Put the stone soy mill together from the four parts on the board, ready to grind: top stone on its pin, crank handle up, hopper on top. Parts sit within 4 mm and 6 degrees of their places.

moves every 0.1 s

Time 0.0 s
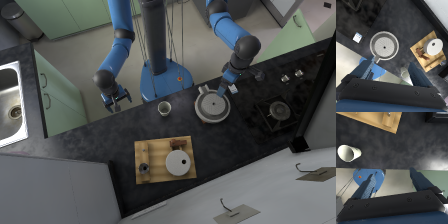C571 R443702326502600493417498445094e449669405 L568673335501599488433492426094e557645416

hold
B502496497
B506487488
B511475478
B516463468
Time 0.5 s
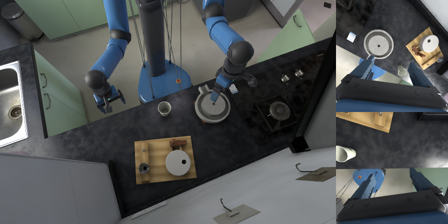C571 R432701323501600492414497449094e443669402 L557673327500599487430491430094e551645409

L493501494 B520453460
B522448455
B522445452
B522446453
B520451457
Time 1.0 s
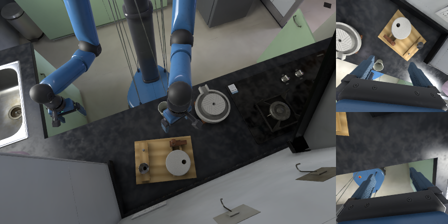C571 R382703310501600493406498465094e410669389 L506674292498599488418492443094e518645377

B517459463
B513468471
B509479481
hold
hold
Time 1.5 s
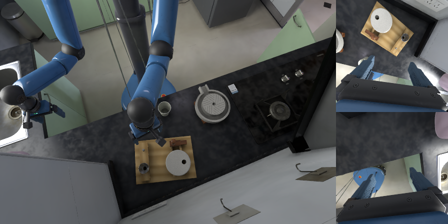C571 R360703310501600493404499472094e391669385 L482674282498599489414493449094e498645363

hold
hold
hold
hold
hold
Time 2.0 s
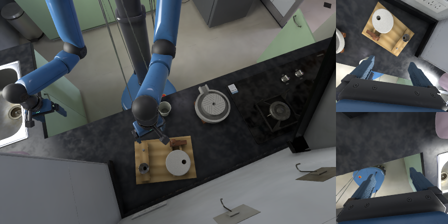C571 R362703310500600492404498472094e392669385 L484673283497599488414492449094e498645363

R499500500
hold
hold
R506497500498492500500 L497501500497499498460
R509496497497483500500 L490503498494498495460
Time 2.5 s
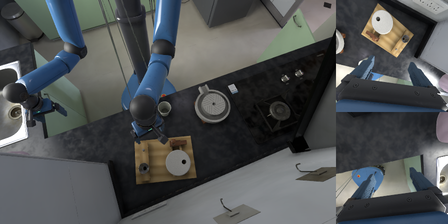C571 R364702310501600491407497464094e392669385 L483674282500599485415492449093e497645363

R512495495496476500500 L483505497491497491460
R514494494495471500500 L480506496489497489460
R517492494495468500500 L478506497487497488468
R519491494495466501500 L479506497486496488500
R521491494494466501500 L480506497487496489500
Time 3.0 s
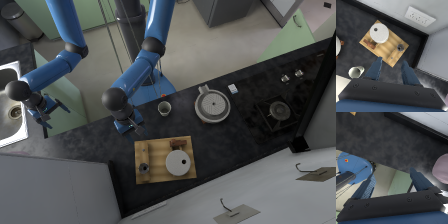C571 R371698307506599484438492422094e394669386 L473677280520592466417498445053e488650371

R520492494494467501500 L482505497488497489500
R519492494493466502500 L485503497490498492500
R519492494493466502500 L489502498493499495500
R519492494493467502500 L495501499496499497500
R520491493492467502500
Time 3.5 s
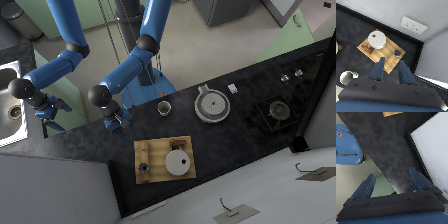C571 R384693303516596478505477403094e395670386 L466678279534582454419500441040e482651375

R520491494492467502500 L500500500
R520491494492467503500
R520491494491467503500
R519491495490467503500
R518492495490467503500
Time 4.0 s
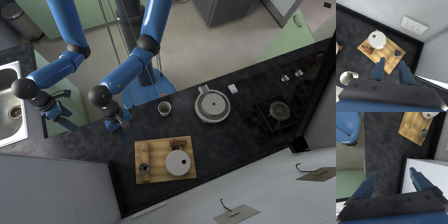C571 R395688300526593475563464431094e396669384 L466679279533582454419500442040e482651375

R519492495490468503500
R520491495489468503500
R520491494488468503500
R519491494488468504500
R519491495488468504500
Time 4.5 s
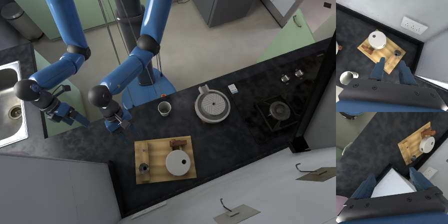C571 R406684297536590474591461490094e397668382 L466679279533582454419500442040e482651375

R519492495487468504500
R519492495487468504500
R519491495486469503500
R519491495486469503500
R519491495485469504500
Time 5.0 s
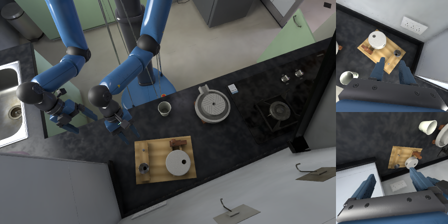C571 R416679294545586476580473554094e398667378 L466679279533582454419500442040e482651375

R519491495484470504500
R519492495485472504500
R517492496486474503500
R513493497488479502500
R509495497490485502500
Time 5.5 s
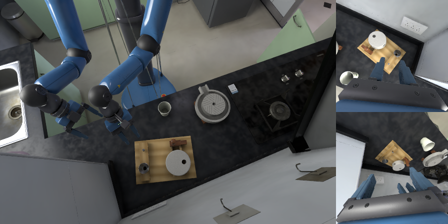C571 R425675292551583477546497589094e400666375 L466679279533582454419500442040e482651375

R505497499494492501500
R502499500498497500500
hold
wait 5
R499499500
hold
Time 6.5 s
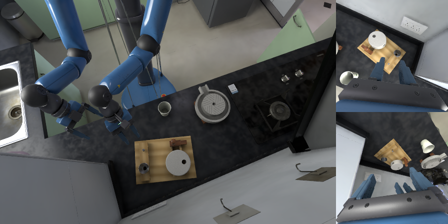C571 R426675291552582476541500591094e400666375 L466679279533582454419500442040e482651375

hold
R500500501
R500501501 L499501500
R500504500e500504500 L499504501e499504500
R500509500e500509499 L500508501e500510500
R500513500e500514499 L500513500e500514500
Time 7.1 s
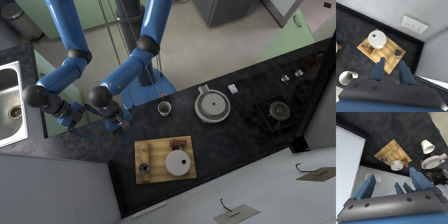C571 R426677291552582476541500591094e400668375 L466681279533582454419500442040e482653375

R500517500e500518500 L500517500e500517500
R500521500e500520501 L500521500e500520500
R500525500e500521502 L500525500e500521501
R500523500e500521502 L500524500e500521501
R500520501e500520500 L501520501e500520500
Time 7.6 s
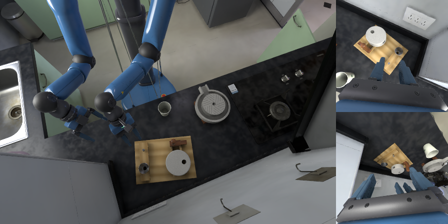C571 R426689291552582477541500591094e400679375 L466693279533582454419500442040e482664375

R500519501e500520500 L500518501e500520500
R500519500e500520500 L500519500e500520500
R500520500e500520500 L500520500e500520500
R500521500e500520500 L500521500e500520500
R500519500e500520500 L500520500e500520500
